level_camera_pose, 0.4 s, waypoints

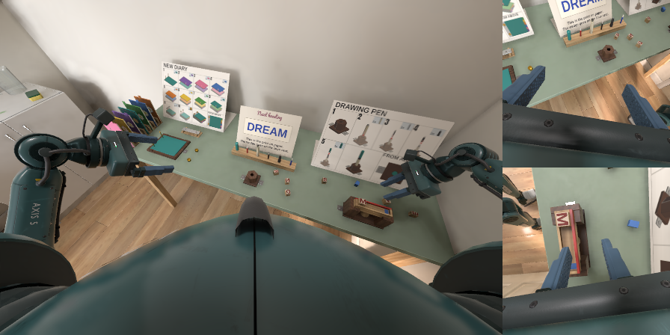R 467 505 288, -35 93 9, 26 0 96, 43. L -258 354 319, 58 63 52, 58 13 -80, 110. Base. Camera 647, 0 79 61, 100 0 0
R617626322465593509526500596043 L435588330558563552558513420110 B500500500

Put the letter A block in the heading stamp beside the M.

R637636327489599501513500599043
